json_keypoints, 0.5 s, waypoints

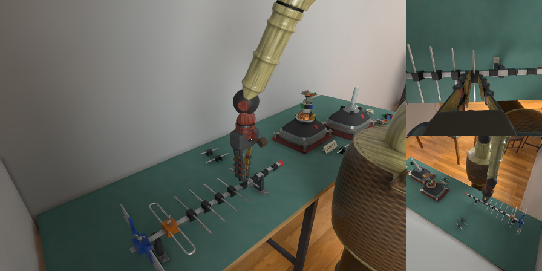R 412 295 888, 0 0 -100, 7 -100 0, 19. Base. Camera -126 794 1432, 75 -47 -47, -55 -83 -5
{"arm": {"points": [411.6, 294.8, 1007.7, 410.4, 314.4, 887.8, 413.2, 275.7, 887.7]}, "base": [0.0, 0.0, 0.000]}

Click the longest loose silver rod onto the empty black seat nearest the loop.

{"arm": {"points": [411.6, 293.5, 990.7, 410.7, 308.6, 870.7, 412.6, 278.7, 870.6]}}
